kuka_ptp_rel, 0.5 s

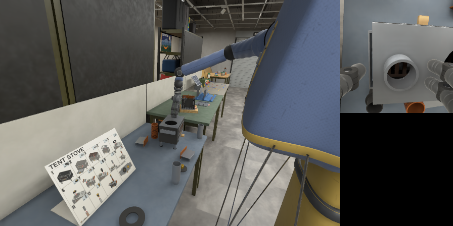R joints 84 66 -109 85 -64 7 10, 705 -600 221, -2 15 -99, -16 98 15, 95, tips 0 -60 177, 15 58 178, -15 58 178. Torso joints 895. Base. Camera 182 664 721, 39 -85 -34, -90 -43 5

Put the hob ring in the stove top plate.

PTP_REL {A1 3.20, A2 1.62, A3 3.09, A4 7.97, A5 -5.40, A6 -1.81, A7 5.84}
GRIP(95.4)
